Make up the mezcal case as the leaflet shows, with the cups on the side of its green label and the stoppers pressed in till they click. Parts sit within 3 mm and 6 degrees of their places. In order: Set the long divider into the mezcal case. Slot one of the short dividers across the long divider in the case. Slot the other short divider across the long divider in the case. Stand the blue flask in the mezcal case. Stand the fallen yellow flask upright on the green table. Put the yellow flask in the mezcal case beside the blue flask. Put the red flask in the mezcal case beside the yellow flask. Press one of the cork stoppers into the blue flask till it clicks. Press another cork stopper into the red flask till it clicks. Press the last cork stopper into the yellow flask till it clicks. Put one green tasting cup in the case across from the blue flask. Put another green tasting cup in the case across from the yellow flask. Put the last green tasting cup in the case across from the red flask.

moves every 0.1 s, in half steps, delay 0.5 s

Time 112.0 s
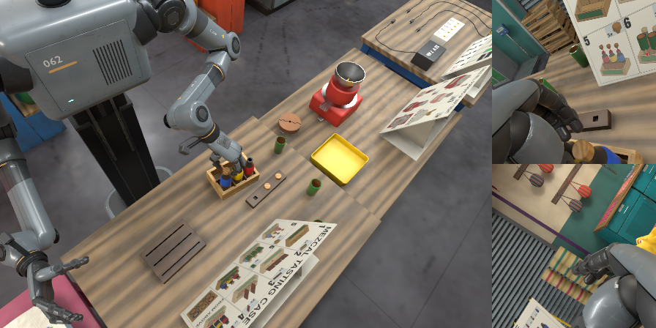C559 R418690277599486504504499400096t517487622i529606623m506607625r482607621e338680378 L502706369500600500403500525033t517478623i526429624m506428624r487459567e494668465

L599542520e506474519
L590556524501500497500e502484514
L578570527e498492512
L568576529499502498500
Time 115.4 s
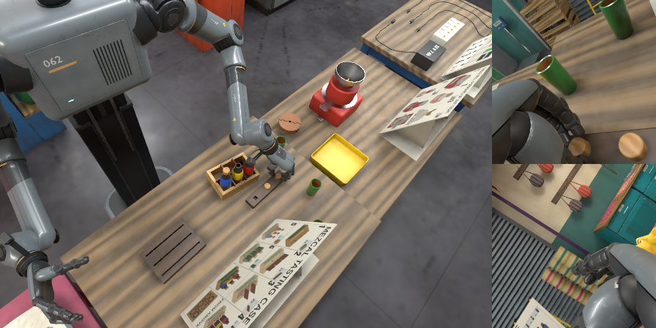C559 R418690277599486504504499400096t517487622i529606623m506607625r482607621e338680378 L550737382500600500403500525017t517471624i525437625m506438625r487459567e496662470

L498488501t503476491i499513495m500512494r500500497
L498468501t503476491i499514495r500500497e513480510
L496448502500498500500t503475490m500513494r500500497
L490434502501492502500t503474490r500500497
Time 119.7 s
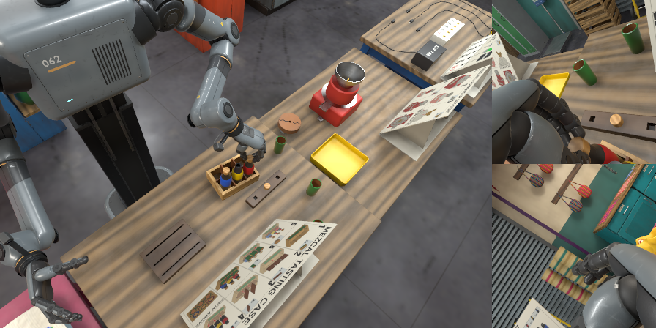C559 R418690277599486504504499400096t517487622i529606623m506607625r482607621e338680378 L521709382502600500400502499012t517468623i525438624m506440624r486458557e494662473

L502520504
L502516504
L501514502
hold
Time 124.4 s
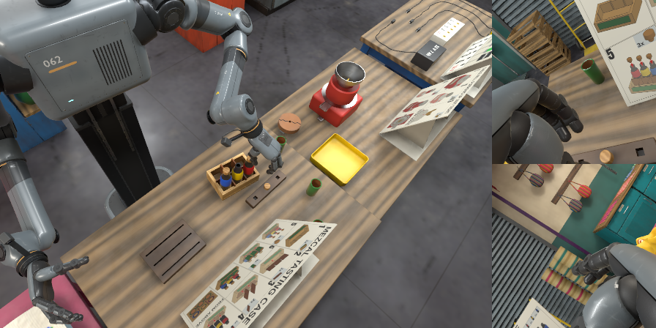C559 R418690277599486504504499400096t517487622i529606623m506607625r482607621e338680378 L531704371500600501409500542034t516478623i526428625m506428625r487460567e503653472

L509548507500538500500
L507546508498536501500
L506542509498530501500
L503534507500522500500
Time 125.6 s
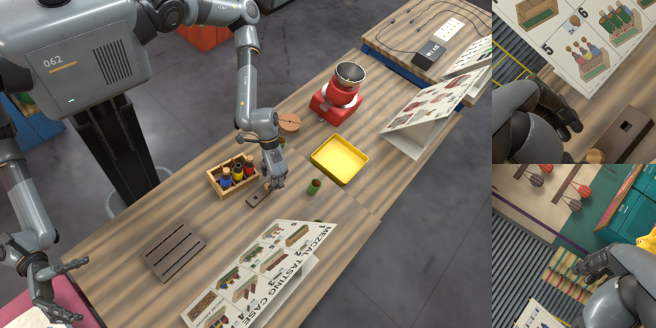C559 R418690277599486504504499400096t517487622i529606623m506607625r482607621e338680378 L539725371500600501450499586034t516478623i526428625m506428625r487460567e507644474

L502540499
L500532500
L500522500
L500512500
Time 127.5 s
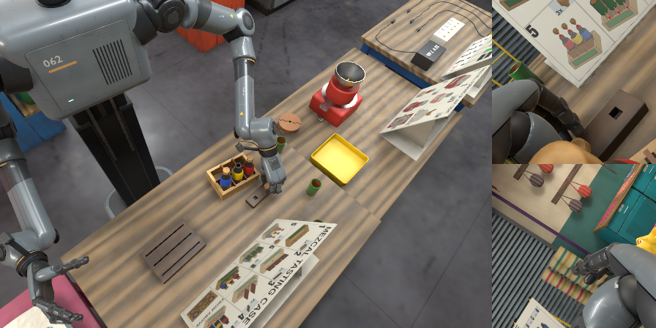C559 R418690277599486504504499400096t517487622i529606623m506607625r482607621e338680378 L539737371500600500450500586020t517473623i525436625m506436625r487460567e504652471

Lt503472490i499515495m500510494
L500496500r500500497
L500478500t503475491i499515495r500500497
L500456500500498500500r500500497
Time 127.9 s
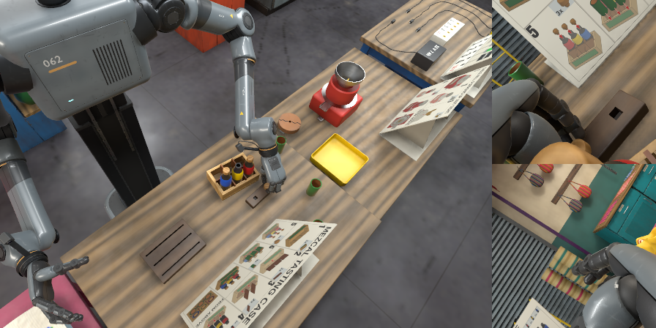C559 R418690277599486504504499400096t517487622i529606623m506607625r482607621e338680378 L539737371500600500450500586018t516473624i525438625m506440625r487460567e505652471

L495436493500490500500m500511495r500500497
L488424486500480500500e506482509
L469414478500472500500t505474490i499516494m500512494r500500497e502494504
L452412478502466499500t505470488i499518493m500513493e494510500
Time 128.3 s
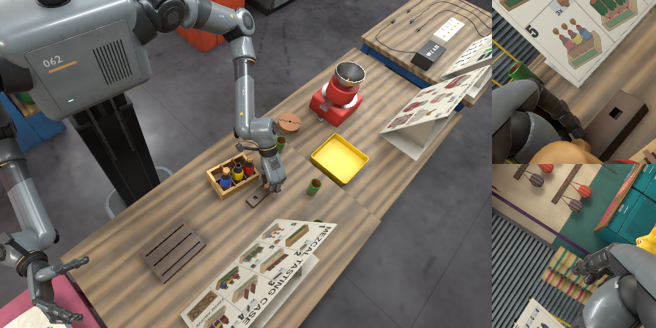C559 R418690277599486504504499400096t517487622i529606623m506607625r482607621e338680378 L539736371500600500450500586013t516470623i525440625m506441624r487459564e505652471

L436420491502466499500t506467486i498519492m500515492r500499498e488516503
L425426507500466500500t506466485i498520491e483516507
L422436525500466500500r500499499e477514513
L426448536501468502500r500499499e476512516
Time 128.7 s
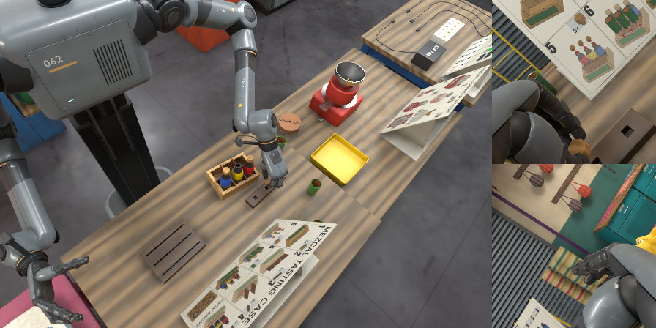C559 R419690277599486504504499400096t517487622i529606623m506607625r482607621e338680378 L538724369500600499443500582013t515470623i525440625m506441624r487459560e506647474

L448470532501478502500
L472486520500490500500e481510508
L480490508500496500500e434564503
L484492513502494499500e372616494
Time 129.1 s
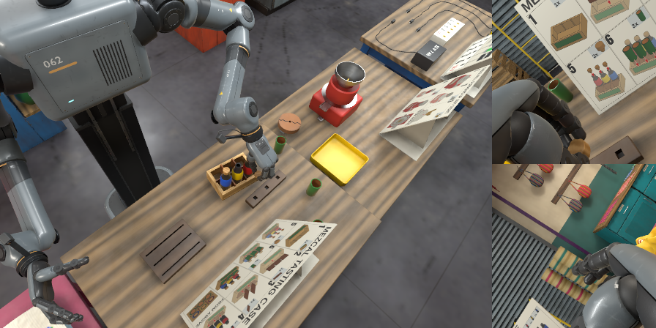C559 R418690277599486504504499400096t517487622i529606623m506607625r482607621e338680378 L525706367500600499424501566013t516470623i525440625m506441624r487459558e503650475

L492496516502494499500e388590489
L496500512e448534493
L501500502502500499500
hold
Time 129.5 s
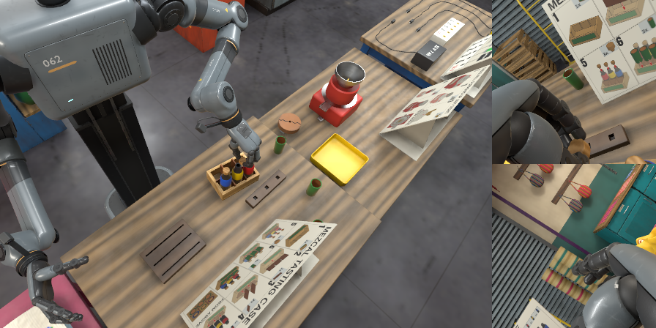C559 R418690277599486504504499400096t517487622i529606623m506607625r482607621e338680378 L514699373500600499415501552013t516469623i525440625m506441624r487458557e499652478

L502502499
hold
L498512501499500503500
L499526498
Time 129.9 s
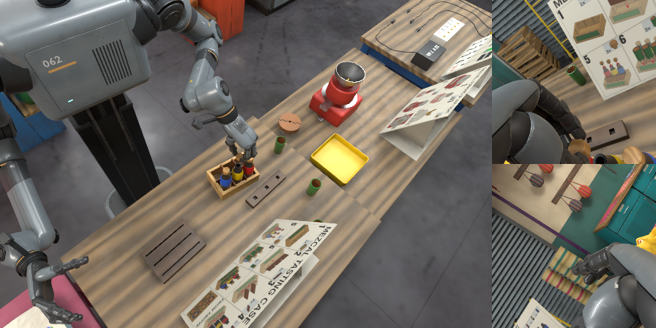C559 R418690277599486504504499400096t517487622i529606623m506607625r482607621e338680378 L511698376500600499413501550013t516469623i525440625m506441624r487458557e479668477

L499534498499500503500
L502532499
L500526500498500501500
L500518500
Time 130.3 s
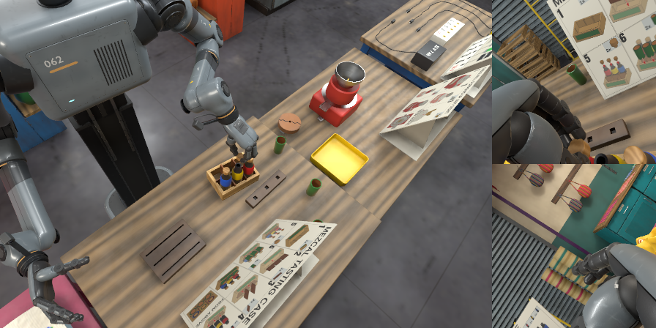C559 R419690277599486504504499400096t517487622i529606623m506607625r482607621e338680378 L511698376500600500413500550013t516469623i525440625m506441624r487458557e479668477

L498514501
L500514500
L500510500
hold
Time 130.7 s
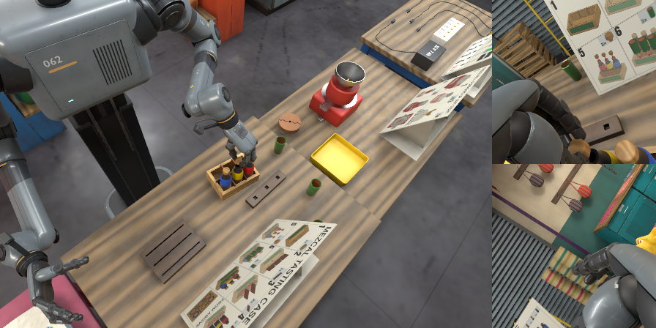C559 R418690277599486504504499400096t517487622i529606623m506607625r482607621e338680378 L511704375498600499413499550013t516469623i525440625m506441624r487458557e477668477

hold
hold
L500506500
L500512500
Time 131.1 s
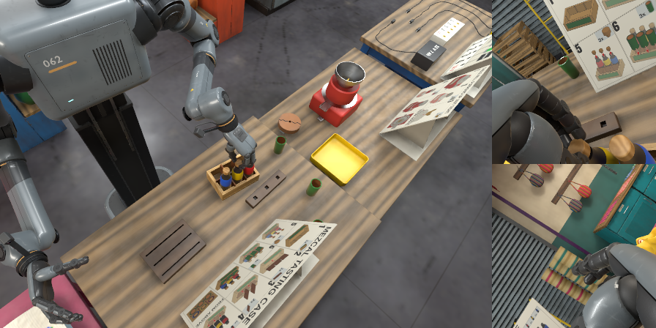C559 R418690277599486504504499400096t517487622i529606623m506607625r482607621e338680378 L511708375498600499413499550013t516469623i525440625m506441624r487458557e476669478

L500514500
L498518501
L498522501
L501524502
L501528502
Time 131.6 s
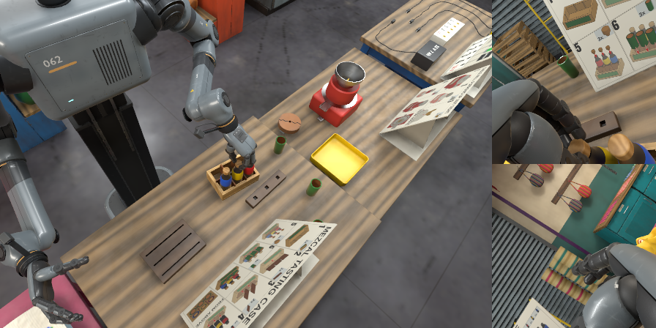C559 R418690277599486504504499400096t517487622i529606623m506607625r482607621e338680378 L511709375498600498413499550013t516469623i525440625m506441624r487458557e476669478

L501528502
hold
hold
L501522502
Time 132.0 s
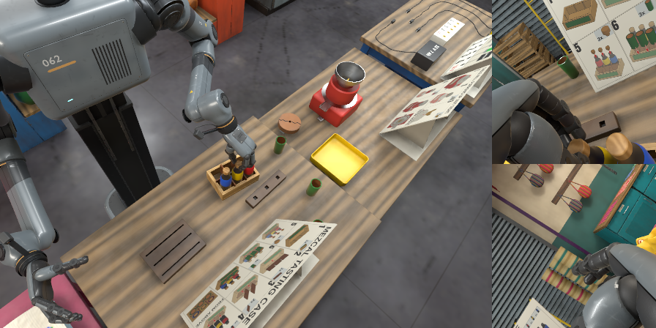C559 R418690277599486504504499400096t517487622i529606623m506607625r482607621e338680378 L511709375499600498413501550013t516470623i525440625m506441624r487458557e475669478

L499516503
L501514502
hold
hold
L502500499500500500500
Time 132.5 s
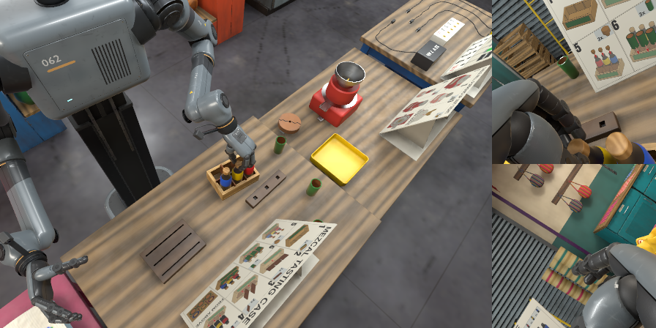C559 R418690277599486504504499400096t517487622i529606623m506607625r482607621e338680378 L511710375500600497413501550013t516470623i525441624m506441624r487458557e475669478

hold
hold
hold
hold
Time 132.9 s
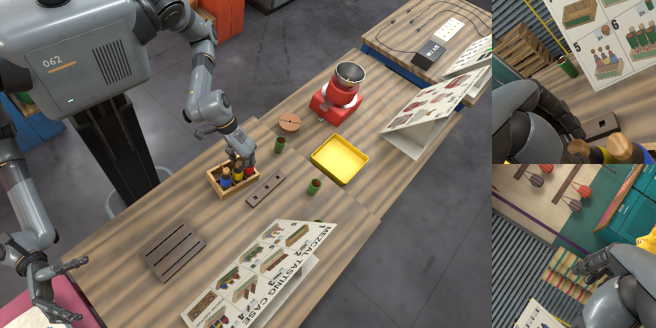C559 R418690277599486504504499400096t517487622i529606623m506607625r482607621e338680378 L511710375499600498413500550013t516470623i525441625m506441624r487458557e475669478

L500500500
hold
hold
hold
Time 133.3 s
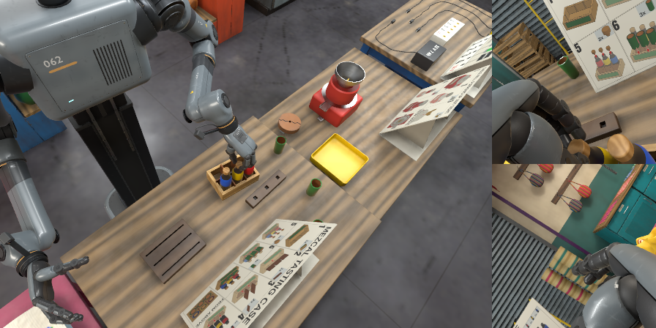C559 R418690277599486504504499400096t517487622i529606623m506607625r482607621e338680378 L511709375499600498413501550013t515470623i525441625m506441624r487458557e475669478

hold
Lt505470489i499516494m500514494
Lt502487497i499507498m500506498
Lt500501500i500499500m500499500
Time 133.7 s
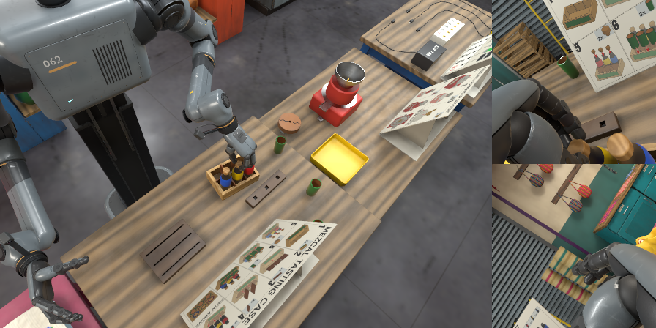C559 R418690277599486504504499400096t517487622i529606623m506607625r482607621e338680378 L511709375499600498413500550013t515470623i525441625m506441624r487458557e475669478

hold
Lt500501500i500498500m500498500
Lt500501500i500498500m500498500
L500500500t500504500i500495500m500495500
Lt501508500i501490500m500489500r500501505
Lm500491500r500502506
Lt501503500r500502507
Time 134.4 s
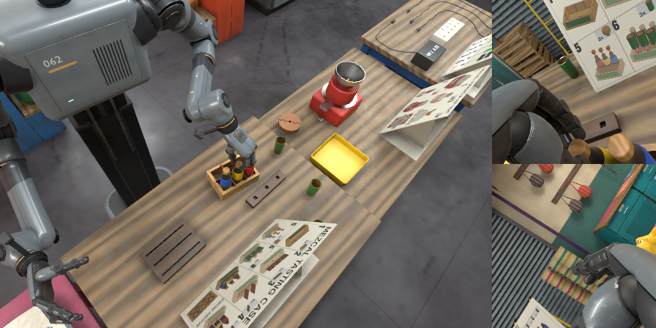C559 R418690277599486504504499400096t517487622i529606623m506607625r482607621e338680378 L511709375499600498413500550017t515472623i525439625m506439624r487458557e475669478

Lt501499500i500499500r500501505
hold
Lr500500502
L498492501501500502500
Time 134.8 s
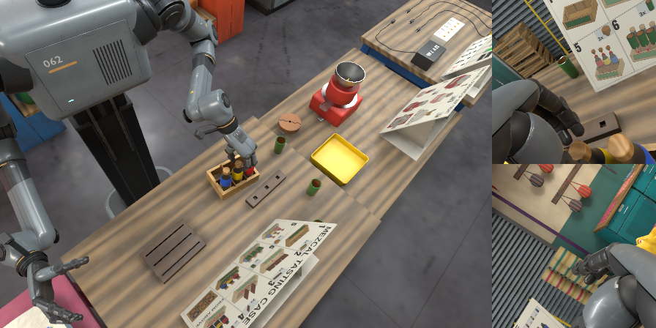C559 R418690277599486504504499400096t517487622i529606623m506607625r482607621e338680378 L511709375499600498413500550030t516478624i525431625m506431624r487459559e475669478

L497482503
L499482503
hold
hold
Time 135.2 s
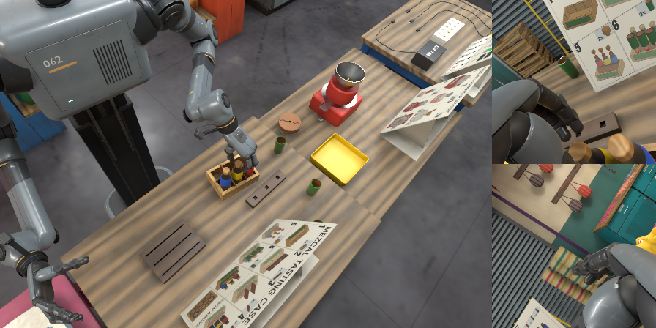C559 R418690277599486504504499400096t517487622i529606623m506607625r482607621e338680378 L511709375499600498413500550034t517479624i526428625m506428624r487460566e475669478

hold
L524490486498492501500t500496500i499506500m500504500
L549480472494484500500t500490500m500510500
L572482460488478503500t500490500i499507500m500510500
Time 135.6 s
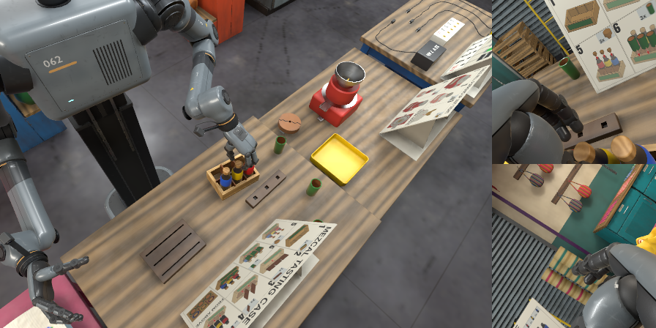C559 R418690277599486504504499400096t517487622i529606623m506607625r482607621e338680378 L511706376498600498413499550033t517478624i526429625m506428624r487460566e476669478

L587492454486472502500t500496500i499506500m500505500
L593500452486470502500t500497500m500503500e529524434
L593508452486470502500t500495499i500504499m500503499e531520433
L591514452486470502500t500499500i500501499m500501500e527518433
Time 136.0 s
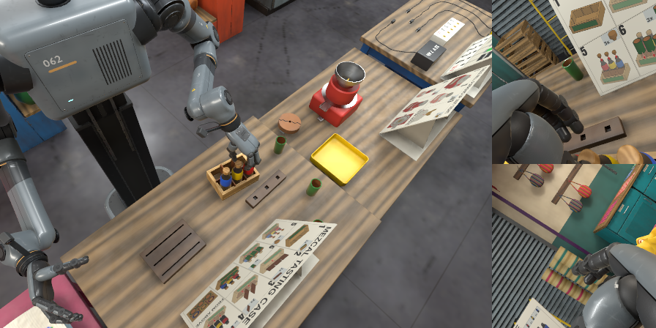C559 R418690277599486504504499400096t517487622i529606623m506607625r482607621e338680378 L514705374498600497411500546029t517476624i525432625m506430624r487460566e476670476

L591518452485470500500t500499500
L591522452485470500500i500499500
L591524452485470500500
L591524452485470500500
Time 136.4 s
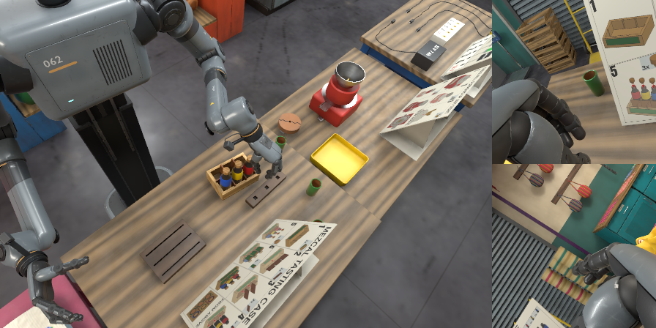C559 R418690277599486504504499400096t517487622i529606623m506607625r482607621e338680378 L533703363498599486404502527014t517469624i525438625m506438625r487460566e482676464

L590524455485470500500e528494426
L588522456485472500500
L583518455487474499500
L567512464489478500500
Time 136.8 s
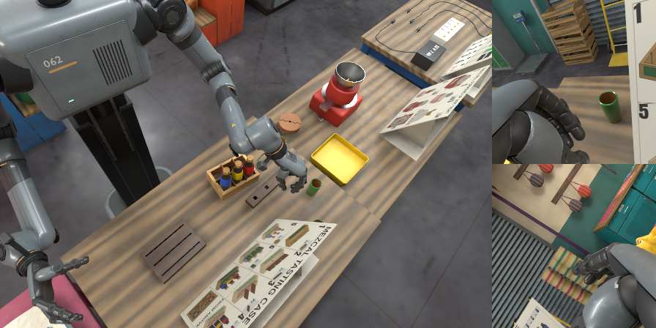C559 R418690277599486504504499400096t517487622i529606623m506607625r482607621e338680378 L553708353501597476400502505011t517467623i525439624m506439624r487460566e487679448

L548506474491484499500
L525502488495490498500
L507500497499496498500
hold
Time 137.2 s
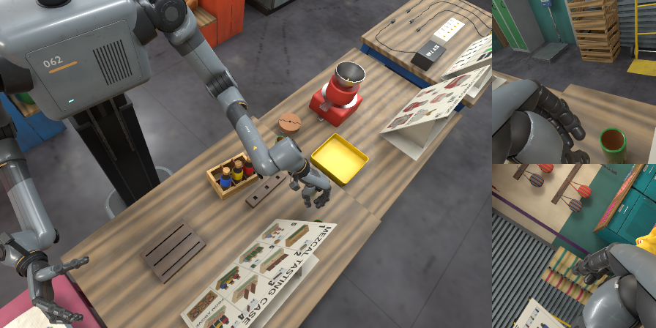C559 R418690277599486504504499400096t517487622i529606623m506607625r482607621e338680378 L572712343506594466401500484012t517467624i525439624m506439624r487460566e493678432

hold
L497522493
L496546484
L498554484
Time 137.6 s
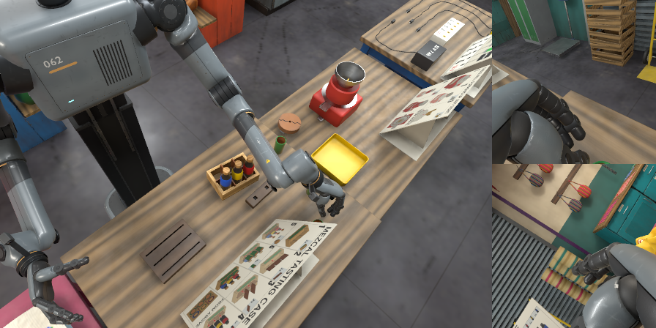C559 R418690277599486504504499400096t517487622i529606623m506607625r482607621e338680378 L581713338510592462404499473012t517467624i525439624m506439624r487460566e496675421

L501550487
L501540491
L500528494
L501516497
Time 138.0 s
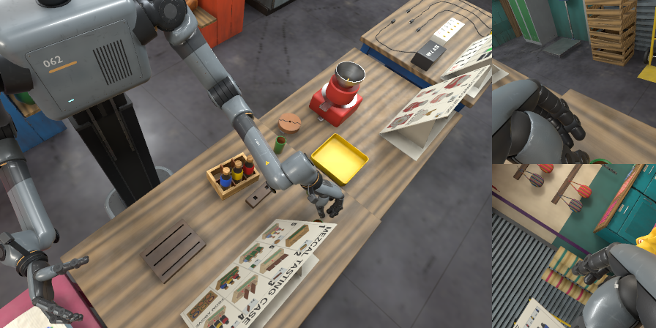C559 R418690277599486504504499400096t517487622i529606623m506607625r482607621e338680378 L581717337510592462404499473012t517467624i525439624m506439624r487460566e496675421

hold
hold
hold
hold
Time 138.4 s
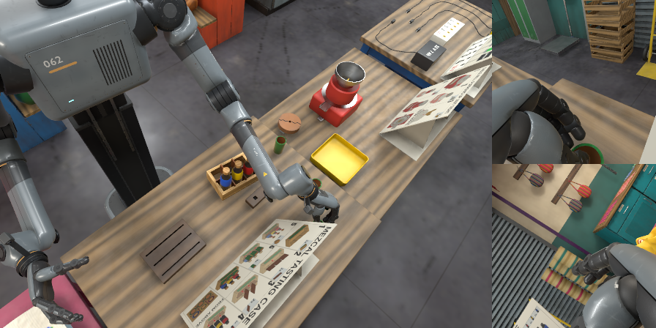C559 R418690277599486504504499400096t517487622i529606623m506607625r482607621e338680378 L581726334510592463404500473012t517467624i525439624m506439624r487460566e495675416

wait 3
Lt500495500i500504500m500505500
hold
Lt500495500i500504500m500505500
Lt500495500i500504500m500505500
Lt500496500i500504500m500505500
Lt500496500i500505500
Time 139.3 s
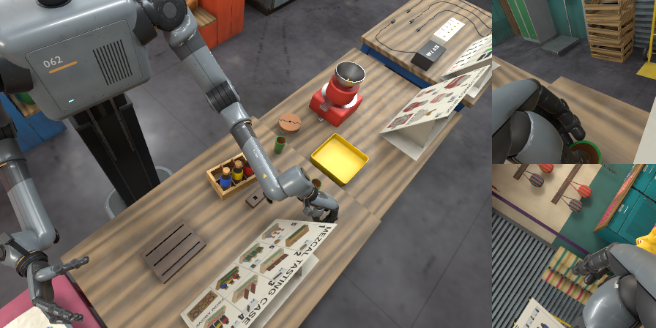C559 R418690277599486504504499400096t517487622i529606623m506607625r482607621e338680378 L581728334510592462404500473011t517467624i525439624m506439625r487460566e495675416

Lt500496498i500501499m500502498
L500500500t501488496i500504498m500505497r500499498
Lt502481492i499507496m500508495r500500497
Lt503481492i499509496
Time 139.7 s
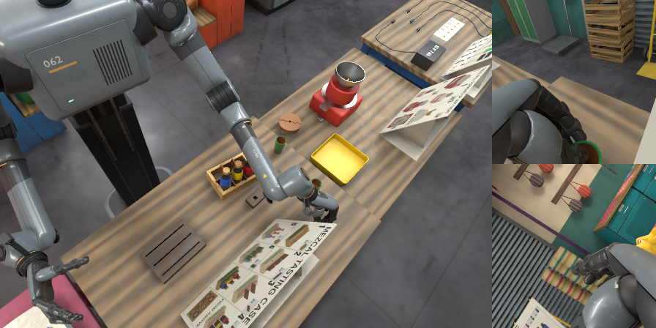C559 R418690277599486504504499400096t517487622i529606623m506607625r482607621e338680378 L581728334510592462404500473000t517461624i524444625m506446625r487460566e495675416

L501486502m500509495r500500497
L501464502r500500497e508498514
L495448515i499509497r500500497e505502528
L485446536r500500497e494510543
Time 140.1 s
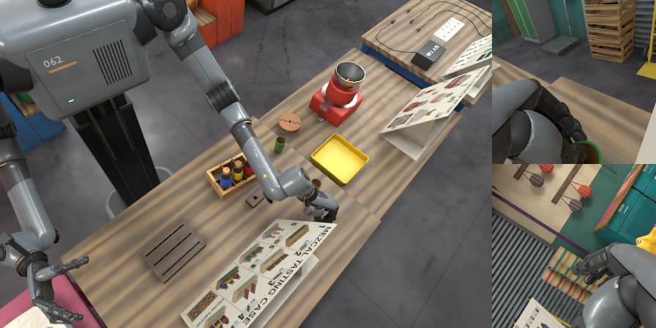C559 R418690277599486504504499400096t517487622i529606623m506607625r482607621e338680378 L581728334510592462404500473000t517460623i524445624m506447624r487459565e495675416

L472454559500498500500e483518563
L461464579r500499497
L453472590500498500500
L449478592
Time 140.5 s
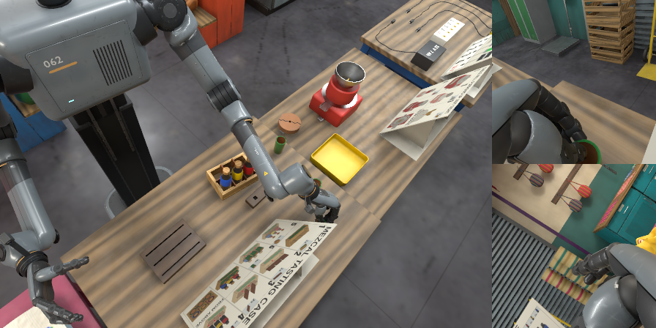C559 R418690277599486504504499400096t517487622i529606623m506607625r482607621e338680378 L581723334510592462404500473000t517458623i524445624m506447624r487460561e496675417

L445484593500498500500r500499499e453512590
L442486591e450504589
L439486589501498502500e444500585
L438488588e438494581
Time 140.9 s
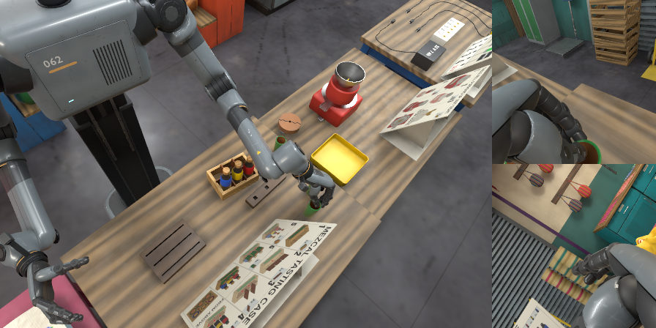C559 R418690277599486504504499400096t517487622i529606623m506607625r482607621e338680378 L574714348511592462404500472000t517458623i524445624m506447624r487459558e492678430

L436490586502498499500e431488580
L432488584e426482578
L426490579500498500500e422476575
L422490575e419468572
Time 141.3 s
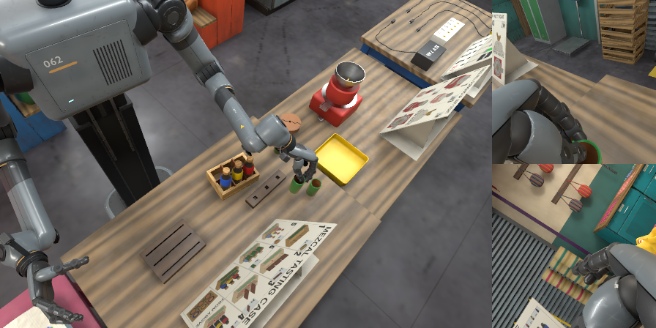C559 R418690277599486504504499400096t517487622i529606623m506607625r482607621e338680378 L562710367512592462404500471000t517458623i524445624m506447624r487458557e481681449

L418492568501498502500e414460565
L415492561e409452557
L407494547500498500500e407450547
L400498525500498500500e415452535
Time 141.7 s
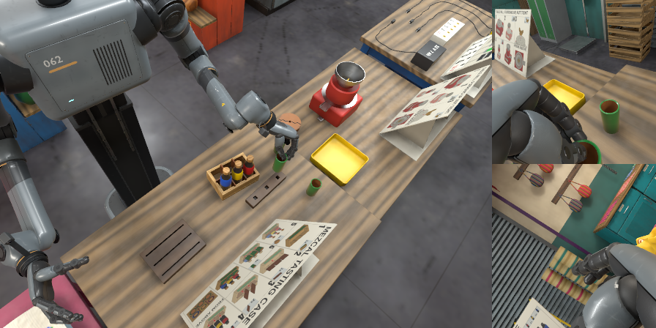C559 R418690277599486504504499400096t517487622i529606623m506607625r482607621e338680378 L548708386512592463405501470000t517458623i524445624m506447624r487458557e467679467

L402502497e430468513
L408504466501498502500e451492490
L422510441499496503500e473518470
L437512424e489538453
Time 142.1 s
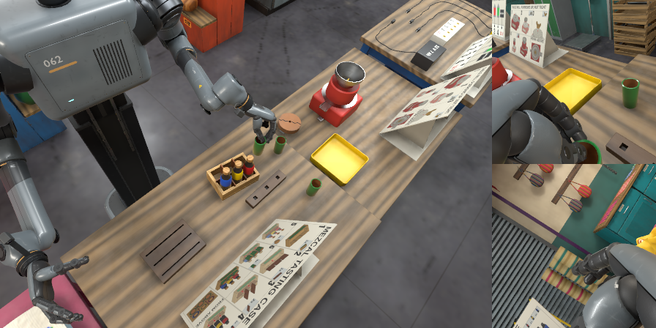C559 R418690277599486504504499400096t517487622i529606623m506607625r482607621e338680378 L529706400512592463405501469000t517458623i524445624m506447624r487458557e448670481

L451512423e500546446
L468510437
L482506460
L493502483t502483493i499510496m500509496r500499500
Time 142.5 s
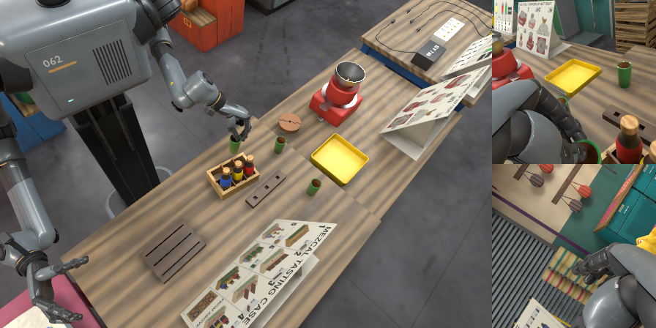C559 R418690277599486504504499400096t517487622i529606623m506607625r482607621e338680378 L508706397513592464405501467000t517458623i524445624m506447624r487458557e432664484

hold
hold
hold
L495512498503500497500
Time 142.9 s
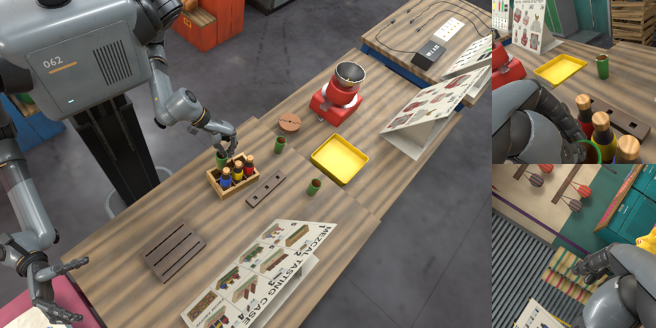C559 R418690277599486504504499400096t517487622i529606623m506607625r482607621e338680378 L499708382513592464406500467000t517458623i524445624m506447624r487458557e431672474

L489524494504500494500
L491530493502500495500
L497532497501500497500
L498540501
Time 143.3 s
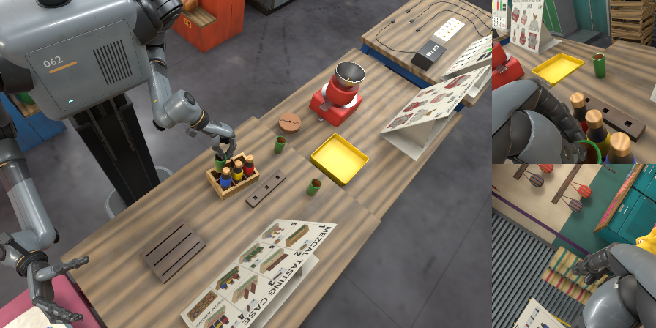C559 R418690277599486504504499400096t517487622i529606623m506607625r482607621e338680378 L499709381513592463406500467000t517459623i524445624m506447624r486457557e431673472

L500546500
L501546502e510502503
L500538500e512502502
L500528500
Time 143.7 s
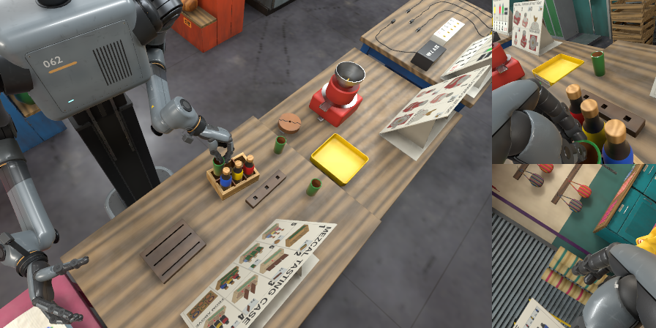C559 R418690277599486504504499400096t517487622i529606623m506607625r482607621e338680378 L497714380516592465406504467000t517459623i524445624m506447624r486457557e431673472

L500518500
L500508500
hold
hold
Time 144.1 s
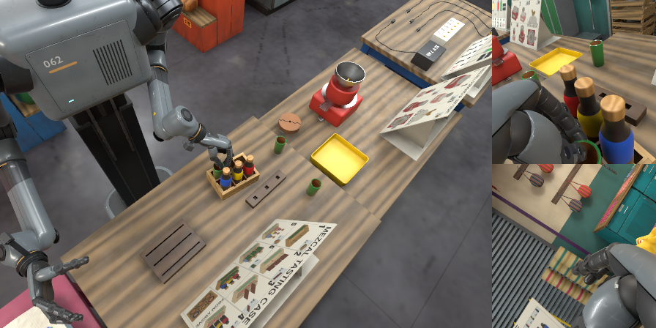C559 R418690277599486504504499400096t517487622i529606623m506607625r482607621e338680378 L497723381516592466406504467000t517459623i524445624m506447624r486457557e432674472

hold
L500502500t501491497i500505498m500504498
Lt500499500i500501500m500501500
Lt500501500i500499500m500499500
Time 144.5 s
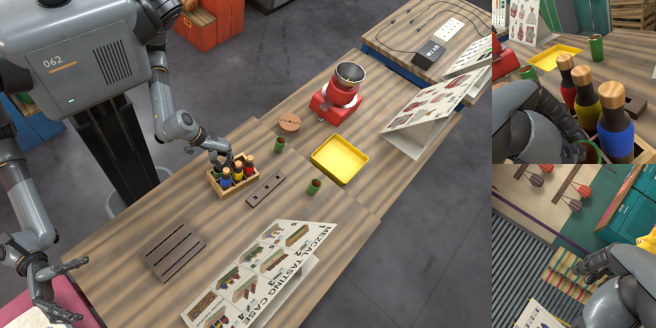C559 R418690277599486504504499400096t517487622i529606623m506607625r482607621e338680378 L497727380516592465406504467000t517459623i524445624m506447624r486457557e433674472

Lt500501500i500498500m500498500
L500504500t500501500i500498500m500497500
Lt500502500i500497500m500497500
Lt500504500i500497500m500495501
Lt500503499i500498500m500494501
Lm500494501
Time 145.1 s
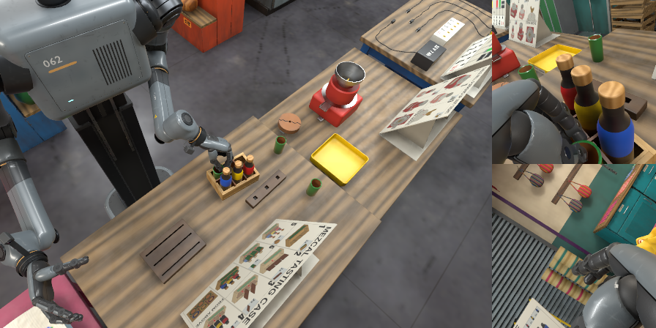C559 R418690277599486504504499400096t517487622i529606623m506607625r482607621e338680378 L497727380516592465406504467000t517461624i524444625m506446625r486457557e433674472

hold
L500496500t500501500i500499500m500495501r500501502
L498478501t500502501m500499500r500501505
L499460503t500502501r500501505
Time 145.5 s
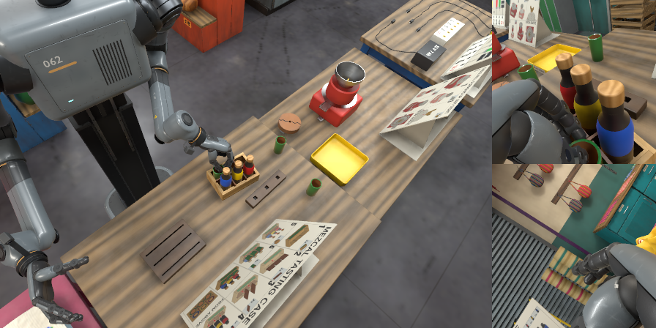C559 R418690277599486504504499400096t517487622i529606623m506607625r482607621e338680378 L497727380516592465406504467004t517464624i525441624m506444624r486457557e433674472

L500458506m500501500r500501505
L503464512t500501500m500501500r500501505
L516476528502498499500r500501504
L534484542r500501503e509482529
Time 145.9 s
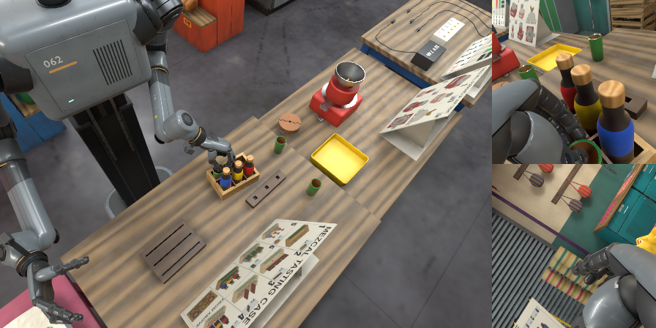C559 R418690277599486504504499400096t517487622i529606623m506607625r482607621e338680378 L497726381516592465406504467009t517465623i525440625m506438625r487458558e433674472

L559484549500496500500e518486529
L580482549498494501500e525494520
L593484538498494501500e536510503
L601484520500494500500e548524485
